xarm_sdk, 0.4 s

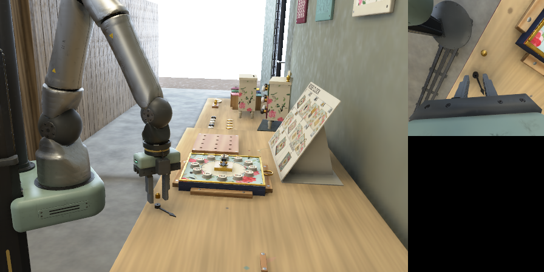R 226 -247 32, 1 0 -100, 100 0 1, 31. Base. Camera -126 -1064 453, 49 83 -28, 86 -51 3
arm.set_servo_cartesian([225.7, -247.3, 32.1, 179.7, 0.1, 89.9])
arm.set_gripper_position(238)
base.move(0.0, 0.0, 0.0)

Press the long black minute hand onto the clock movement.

arm.set_servo_cartesian([225.8, -246.4, 23.3, 179.7, 0.1, 89.9])
